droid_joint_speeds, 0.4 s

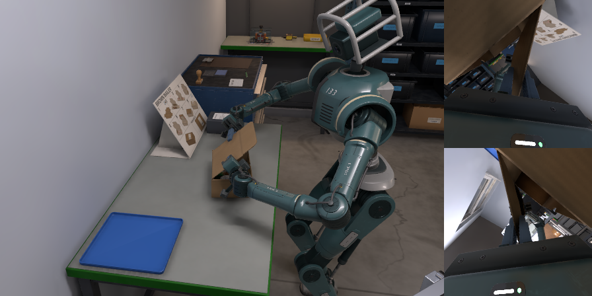R joints 43 53 -61 98 -31 42 -143, 465 -88 147, 14 98 -12, -64 0 -77, 7. L joints 38 49 -54 97 -39 45 -138, 464 76 146, 12 -98 -12, 64 -2 77, 19. Torso joints 385. Base. Camera 502 1295 863, 0 -88 -48, -100 1 -1

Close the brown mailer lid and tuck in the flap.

[-0.13, -0.02, 0.09, 0.00, 0.00, 0.02, -0.25, 0.95, -0.21, 0.14, 0.21, -0.04, 0.12, 0.19, -0.34, 0.74, 0.000, 0.000, 0.000, 0.000]
